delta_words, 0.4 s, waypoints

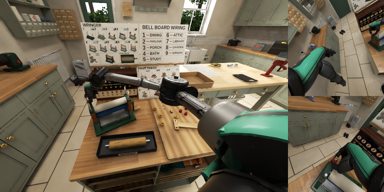R -323 369 444, -23 95 -21, -67 0 74, 6, tips 14 31 124, 16 60 125, 7 45 62, -10 43 55, -22 41 51. L -494 69 101, 0 100 0, 49 0 -87, 96, tips 15 12 123, 21 -106 124, 4 -106 125, -13 -107 122, -28 -104 102. Base. Head -29 35. Camera 573, 1 59 81, 100 -1 0

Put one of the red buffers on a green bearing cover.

R right 1 down 11 near 1 tipaway 0 close 6t501510497i501491497m500500500r500500500l500500500 L right 0 B500500500
